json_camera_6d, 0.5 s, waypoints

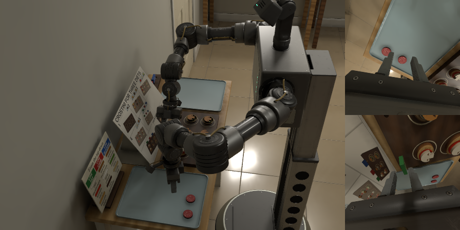R -23 83 1814, -8 98 20, 96 13 -23, 30. L 2 276 1545, 5 76 65, -14 -64 76, 42. Base. Camera 1346, -5 -76 -65
{"right": {"position": [-0.023, 0.083, 1.814], "rotation": [0.249, -0.178, 0.952, 0.965, 0.131, -0.227], "gripper": 0.030}, "left": {"position": [0.002, 0.276, 1.545], "rotation": [-0.989, 0.126, -0.072, -0.137, -0.639, 0.757], "gripper": 0.042}, "base": [0.000, 0.000, 0.000]}

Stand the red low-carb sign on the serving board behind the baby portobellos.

{"right": {"position": [0.009, -0.057, 1.966], "rotation": [0.476, -0.118, 0.871, 0.852, 0.306, -0.424], "gripper": 0.057}, "left": {"position": [0.002, 0.274, 1.546], "rotation": [-0.989, 0.125, -0.072, -0.136, -0.638, 0.758], "gripper": 0.042}, "base": [0.000, 0.000, 0.000]}
